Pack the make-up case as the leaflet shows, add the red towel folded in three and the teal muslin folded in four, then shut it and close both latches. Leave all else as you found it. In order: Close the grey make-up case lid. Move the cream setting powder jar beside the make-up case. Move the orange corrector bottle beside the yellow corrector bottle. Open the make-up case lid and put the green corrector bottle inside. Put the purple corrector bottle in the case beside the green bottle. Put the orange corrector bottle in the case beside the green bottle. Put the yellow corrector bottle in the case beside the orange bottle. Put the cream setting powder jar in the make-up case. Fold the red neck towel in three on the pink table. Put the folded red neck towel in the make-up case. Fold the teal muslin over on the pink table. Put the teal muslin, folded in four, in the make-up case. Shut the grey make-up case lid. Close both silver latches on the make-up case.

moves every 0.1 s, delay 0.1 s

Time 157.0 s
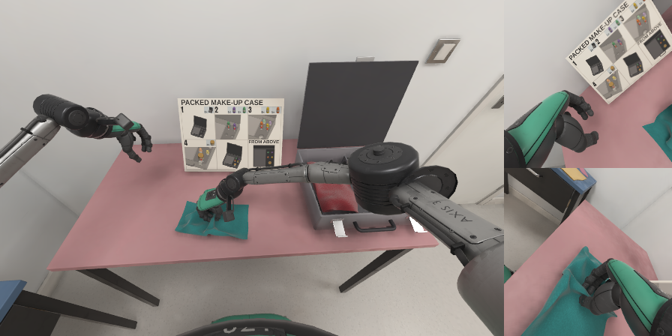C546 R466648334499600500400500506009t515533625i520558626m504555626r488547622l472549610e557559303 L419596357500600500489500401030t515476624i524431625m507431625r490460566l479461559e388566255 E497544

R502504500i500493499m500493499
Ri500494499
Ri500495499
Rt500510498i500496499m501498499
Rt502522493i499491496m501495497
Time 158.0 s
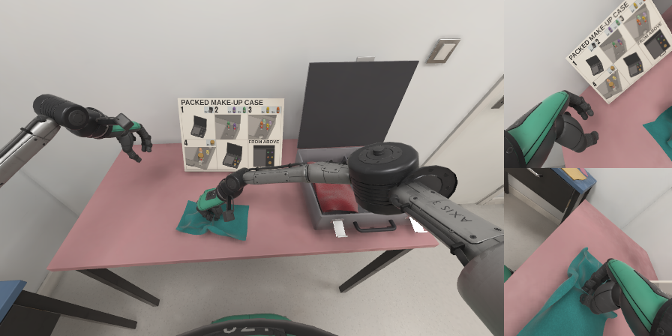C546 R466648334500600500400500505000t515535625i518551626m505549626r488547622l472549610e557559303 L419596357500600500489500401030t515476624i524431625m507431625r490460566l479461559e388566255 E497544

Rm499490495
R500498500
R500488500
R501476500
R501463500t503533485m502489495
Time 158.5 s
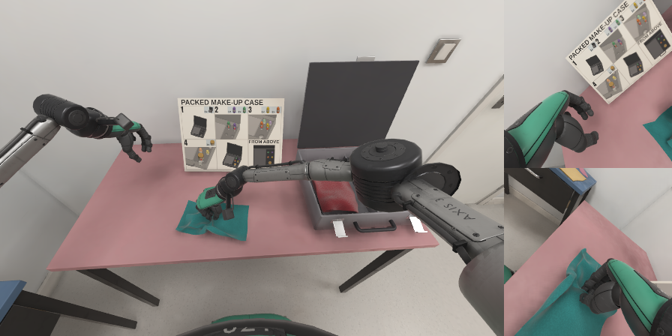C546 R466645333500600500400500505000t516536625i520551626m503549626r488547622l472549610e558558303 L419596357500600500489500401030t515476624i524431625m507431625r490460566l479461559e388566255 E497544

R500454500e511467508
R500449500i499481491e511465507
R500449500e511467504
R501448501500501500500i499480491e510470503
R504449502500502500500m503489494e512470501
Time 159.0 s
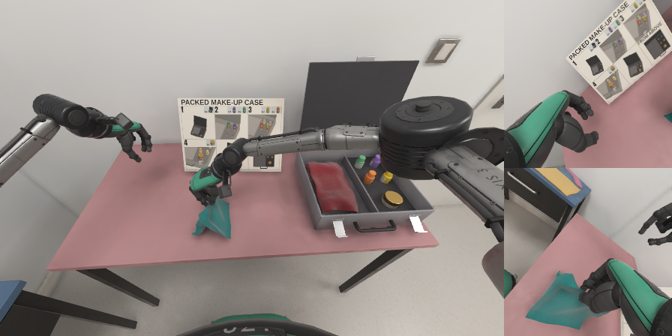C546 R467620334500600500400500505000t517536625i523551626m502549627r488547622l472549610e564542307 L419596357500600500489500401030t515476624i524431625m507431625r490460566l479461559e388566255 E497544

R515454506499505500500i497481491e520472498
R526458511499509500500t502534484i498480491e527473495
R539469515500513500500e535475491
R547479518500516500500e538479488
R550484520499517500500e538484486
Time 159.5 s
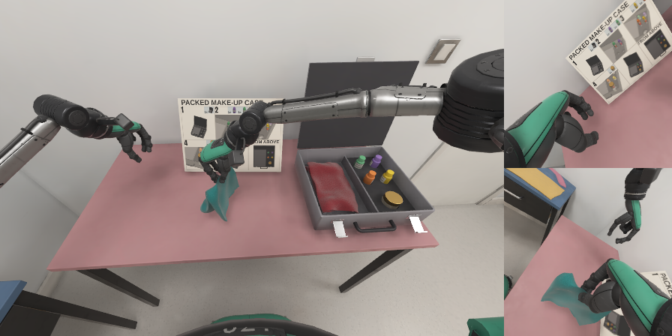C546 R480599339500600500402500521000t519536625i522551626m508549627r488547622l472549610e576527305 L419596357500600500489500401030t515476624i524431625m507431625r490460566l479461559e388566255 E497544

R550485520499517499500e536485483
R550485520500517499500e533486482
R551487519500517499500e530490482
R550486521500517499500e528490481
R550488522500518499500e524492482
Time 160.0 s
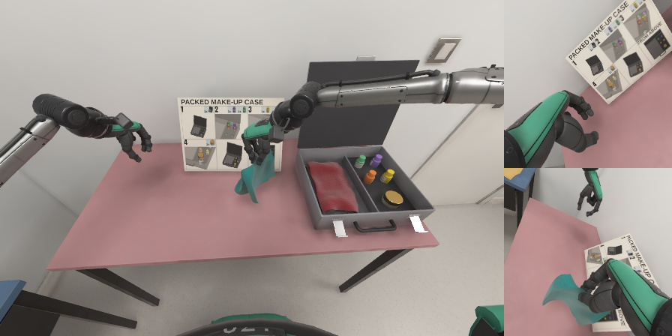C546 R506591350500600500414500550000t518536625i522551626m508549627r488547622l472549610e595520296 L419596357500600500489500401030t515476624i524431625m507431625r490460566l479461559e388566255 E497544

R550491522500518500500e521494483
R550493524500519500500e519497484
R549494525500519499500
R548497526500519499500
R546499527500519499500
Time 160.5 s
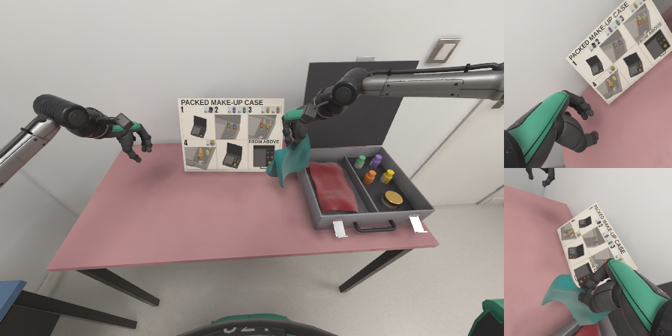C546 R533587363500600500435500576000t518536625i522551626m508549627r488547622l472549610e606517287 L419596357500600500489500401030t515476624i524431625m507431625r490460566l479461559e388566255 E497544

R546501527501519499500
R545502527501519499500
R545502527500520500500
R545502527500520500500
R545502527501519499500
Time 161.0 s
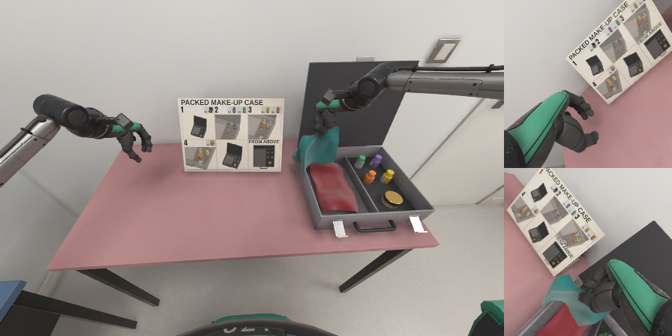C546 R557588378500600499466500594000t518536625i522551626m508549627r488547622l472549610e609520285 L419596357500600500489500401030t515476624i524431625m507431625r490460566l479461559e388566255 E497544

R544506527501518499500
R541511526500517499500
R532522523500512499500
R521532519501506499500
R512538511
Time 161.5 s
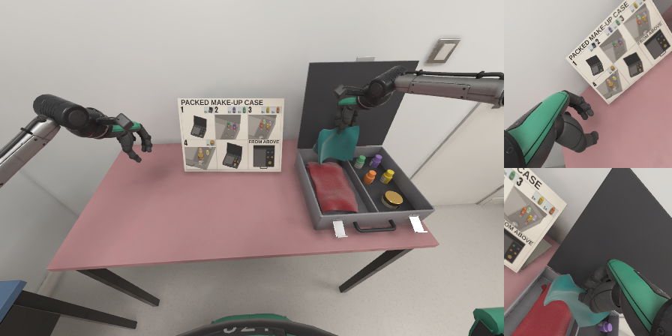C546 R577595391500600499494501600000t518536625i522551626m508549627r488547622l472549610e606524289 L419596357500600500489500401030t515476624i524431625m507431625r490460566l479461559e388566255 E497544

R506538503
R503536492502500500500
R502533482504500500500
R502530473508500500500e523514480
R501528468512500500500e529518471
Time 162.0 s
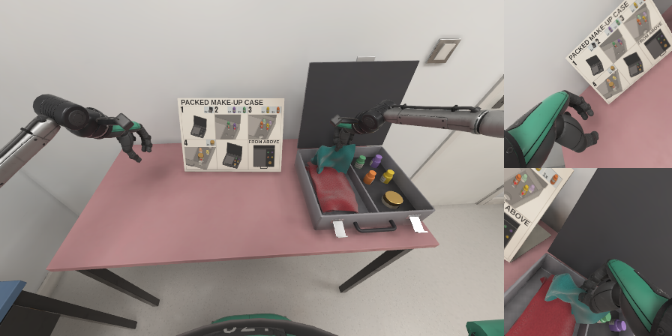C546 R580614389500600504495496600000t518536625i522551626m508549627r488547622l472549610e606532290 L419596357500600500489500401030t515476624i524431625m507431625r490460566l479461559e388566255 E497544

R501526466514500501500
R501525465514499501500
R501525466514499501500
R501523467513500500500
R502518468511500500500
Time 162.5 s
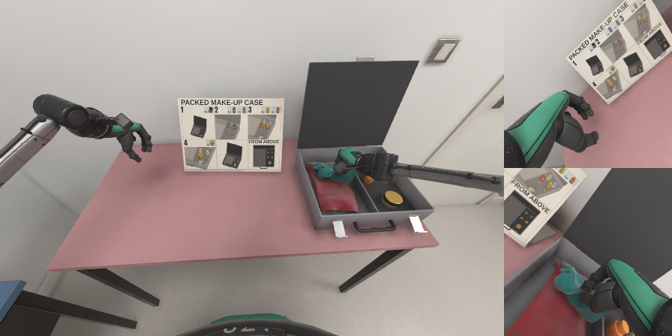C546 R580628372499596527494473596000t518536625i522551626m508549627r488547622l472549610e619544273 L419596357500600500489500401030t515476624i524431625m507431625r490460566l479461559e388566255 E497544

R502513470509500501500
R501509472506499501500
R501506472505499500500
R501505473505500500500
R501505474504500500500
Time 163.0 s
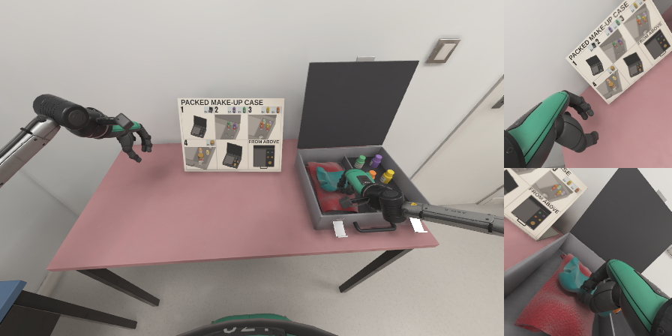C546 R582634356498592540494460592000t518536625i522551626m508549627r488547622l472549610e625549261 L419596357500600500489500401030t515476624i524431625m507431625r490460566l479461559e388566255 E497544

R500503484
hold
hold
R501500500500500500500
hold
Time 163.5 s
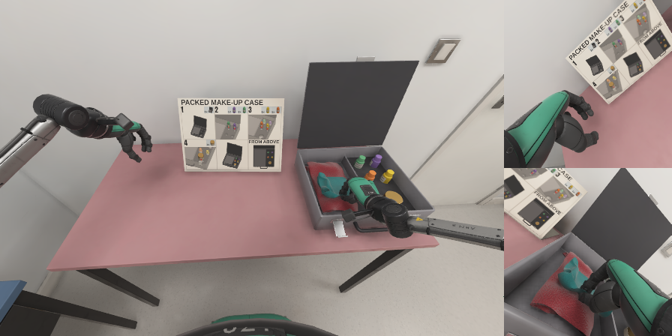C546 R582635351498591542495458591000t518536625i522551626m508549627r488547622l472549610e626549256 L419596357500600500489500401030t515476624i524431625m507431625r490460566l479461559e388566255 E497544

hold
R500500500
Rt501533485i497481492
R499500499t500522491i498490496m496495496r499506500l499505500
R500500498t498504497i499506500m496508498r499517502l499513501
R500500497t498492499i499510499m498512498r500518500l500521501
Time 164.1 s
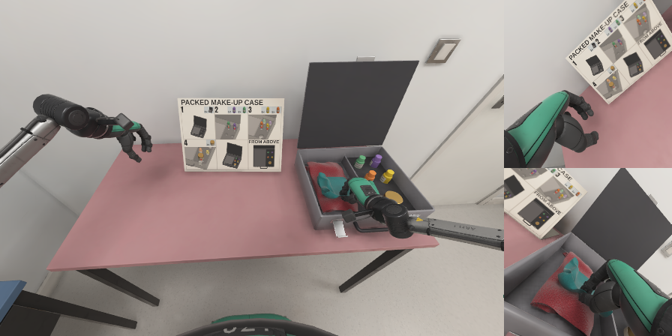C546 R582635351498591542495458591000t517536625i521551626m506550626r487550622l472551609e626549256 L419596357500600500489500401030t515476624i524431625m507431625r490460566l479461559e388566255 E497544

R500499497t498490499i500517500m499516499r501511499l501515500
R500498496t498488501i500515499m499513500r501507498l501507499
R501498495t499495501i500509500m499507501l501502499
R500498493i500502500m500502501r500503500
R498494494498500500500m500499500
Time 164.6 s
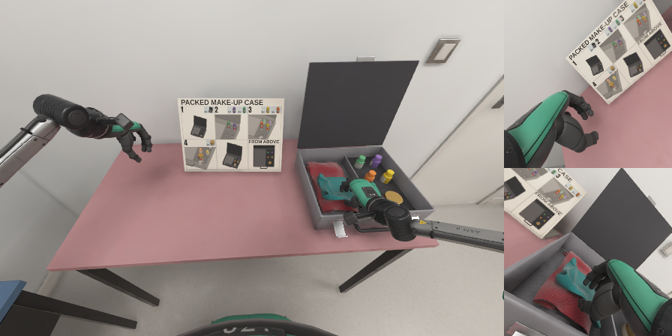C546 R582634349498591542495458591027t515526624i521568626m504568625r488567621l472569610e627548255 L419596357500600500489500401030t515476624i524431625m507431625r490460566l479461559e388566255 E497544

R492485500492501500500
R483480508486501500500
R473490513484500500500e493497523
R469506513484499500500
R479522509490500500500
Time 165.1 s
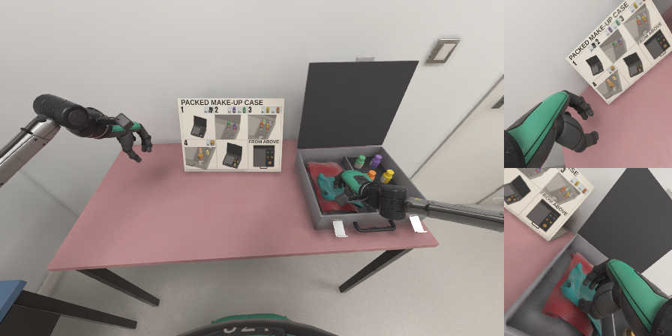C546 R573629351498597524495476597026t515526625i521567626m504567625r488568621l473569609e626546259 L419596357500600500489500401030t515476624i524431625m507431625r490460566l479461559e388566255 E497544

R491530503495500500500
R498529500
R500521499
R500511499
hold
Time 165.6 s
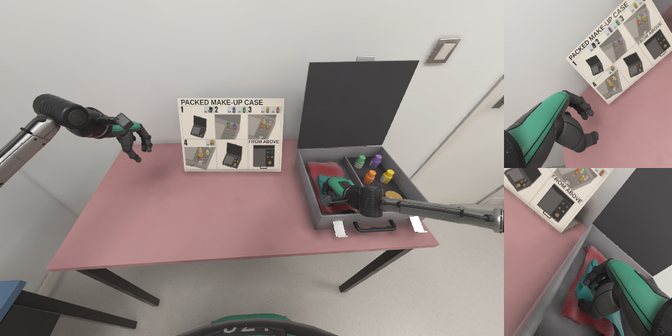C546 R569642352498599517494483598026t515526625i521567626m504567625r488568621l473569609e621551268 L419596357500600500489500401030t515476624i524431625m507431625r490460566l479461559e388566255 E497544

Rt501501500
hold
hold
hold
R500480502
R500459503
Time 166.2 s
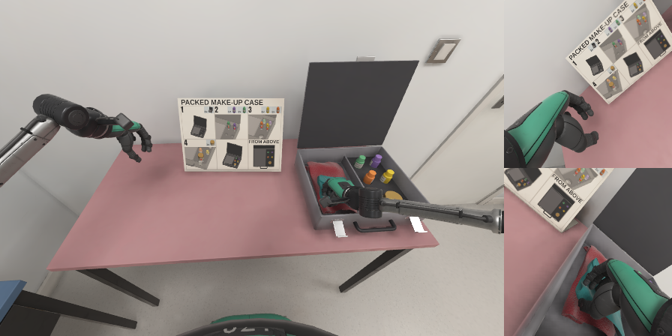C546 R569642352498599517494483598025t515527625i521567626m504567625r488568621l473569609e621552268 L419596357500600500489500401030t515476624i524431625m507431625r490460566l479461559e388566255 E497544

R500449504
R499449503
R498449503
R496449502500499500500e506482491
R492450501500496500500
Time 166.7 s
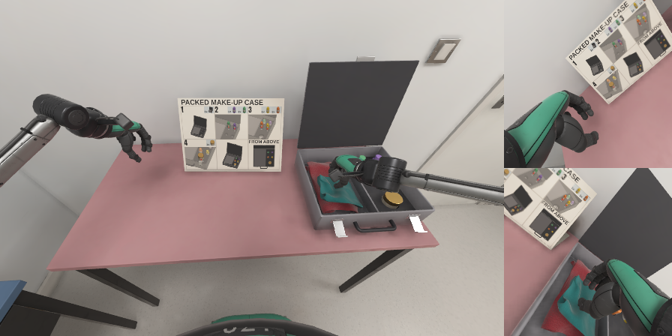C546 R569615353499598518494482598025t515527625i521567626m504567625r488568621l473569609e625543262 L419596357500600500489500401030t515476624i524431625m507431625r490460566l479461559e388566255 E497544

R487452500500493500500
R481455497499490500500
R476456496499488500500
R473457496500487500500
R474460496500488500500
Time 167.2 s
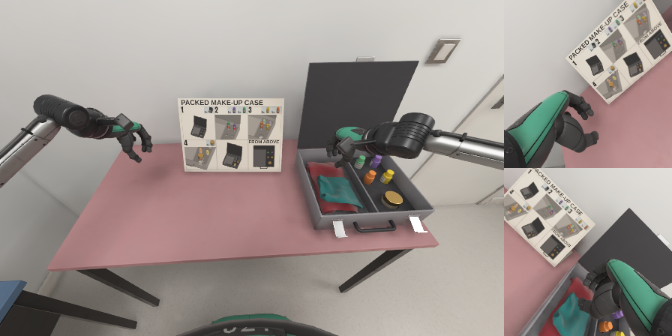C546 R560591352496598517478483596025t515527625i521567626m504567625r488568621l473569609e627537259 L419596357500600500489500401030t515476624i524431625m507431625r490460566l479461559e388566255 E497544

R483475497500492500500
R494491499
hold
hold
hold
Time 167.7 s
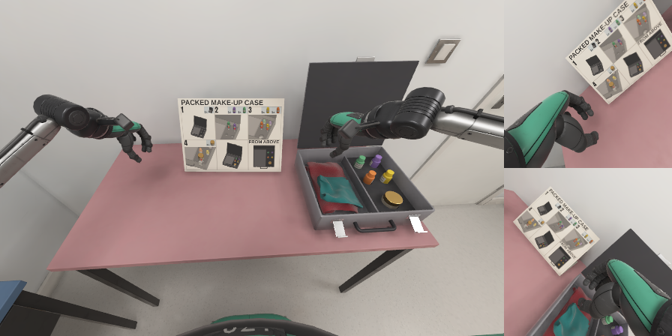C546 R554582351495598517469482593025t515527625i521567626m504567625r488568621l473569609e626535261 L419596357500600500489500401030t515476624i524431625m507431625r490460566l479461559e388566255 E497544

hold
B500496500
B500490500
B500482500
B500475500
B500468500
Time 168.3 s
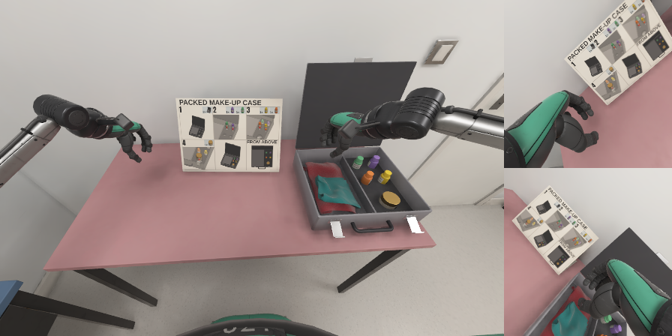C546 R554582351495598517469482593025t515527625i521567626m504567625r488568621l473569609e628535261 L419596357501600500489500401030t515476624i524431625m507431625r490460566l479461559e390566255 E497544

B500462500
B500456500
B500451500
B500447500
B500444500
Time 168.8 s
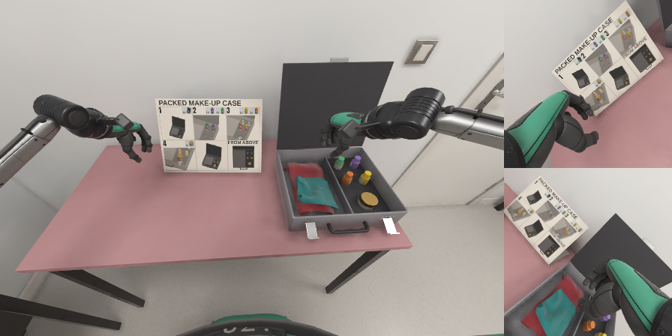C546 R554582351495598517469482594025t515527625i521567626m504567625r488568621l473569609e627535261 L419596357500600500489500401030t515476624i524431625m507431625r490460566l479461559e389566255 E497544

B501441500
B501439500
B500439500
B500440500
B500441500
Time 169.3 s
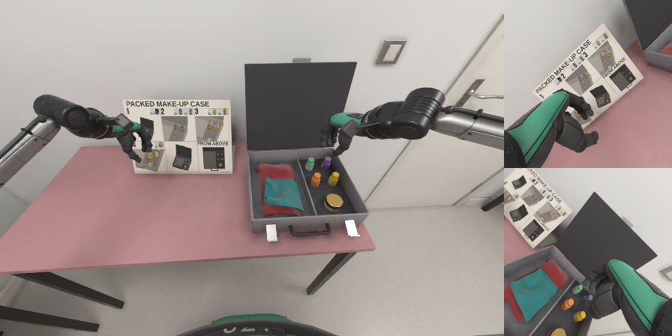C546 R554582351495598517469482594025t515527625i521567626m504567625r488568621l473569609e626535261 L419596357500600500489500401030t515476624i524431625m507431625r490460566l479461559e388566255 E497544

B500443500
B500446500
B500450500
B500455500
R498499500 B500460500
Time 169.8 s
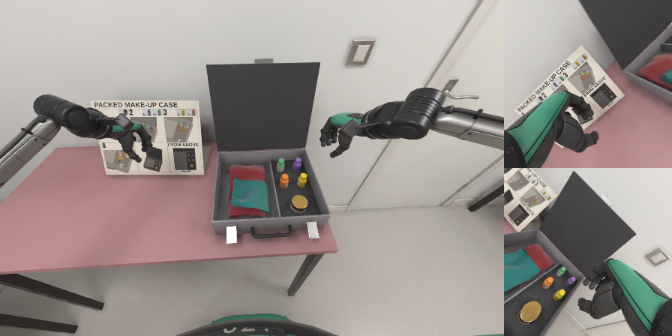C546 R554582351495598517469482594025t515527625i521567626m504567625r488568621l473569609e626535261 L419596357500600500489500401030t515476624i524431625m507431625r490460566l479461559e388566255 E497544

B500466500
B500473500
B500481500
B500488500
hold
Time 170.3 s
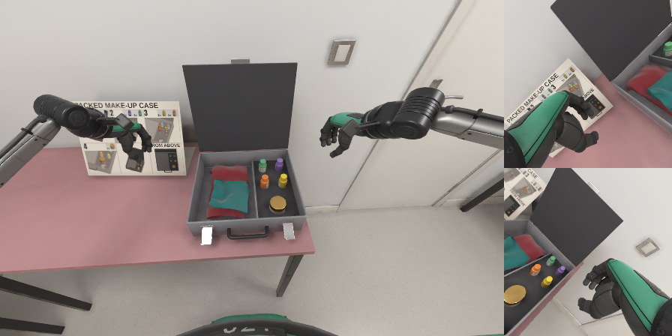C546 R554582351494598517469482594025t515527625i521567626m504567625r488568621l473569609e625535261 L419596357500600500489500401030t515476624i524431625m507431625r490460566l479461559e387566255 E497544

hold
hold
hold
hold
hold
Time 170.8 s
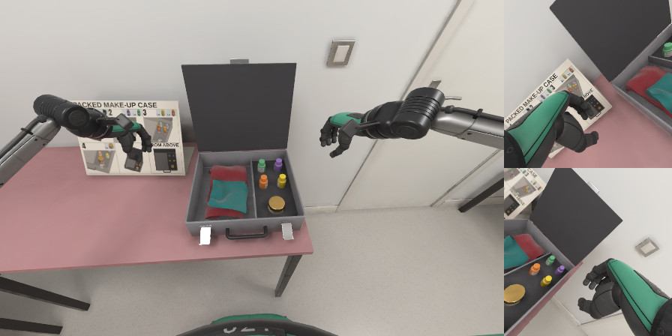C546 R554582351495598517469482593025t515527625i521567626m504567625r488568621l473569609e627535261 L419596357500600500489500401030t515476624i524431625m507431625r490460566l479461559e389566255 E497544

R486490514503499501500t500494500i500505500m500505500r500505500l500505500 L503503491503502499500t500505500i500495500m500495500
R469480529506497502500t500489500i500511500m500511500r500511500l500511500 L503507483505503499500t500511500i500489500m500489500
R461475535507497503500t500484500i500515500m500515500r500515500l501513500 L503510479506504499500t500516500i500484500m500485500
R462475535507497503500t500484500i500515500m500516500r500515500l500515500 L504510479506504498500t500518500i500483500m500483500
R463475535507497503500m500510500 L506509478506504498500t500518500i500482500m500483500
